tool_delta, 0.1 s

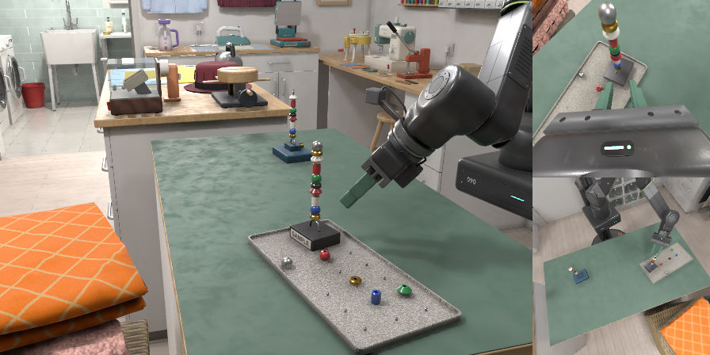R 142 307 772, -54 78 32, 50 -1 87, 30. Base. Camera 407, 0 34 94, 100 0 0

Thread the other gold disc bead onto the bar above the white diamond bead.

R473452497504500497500 B500500500
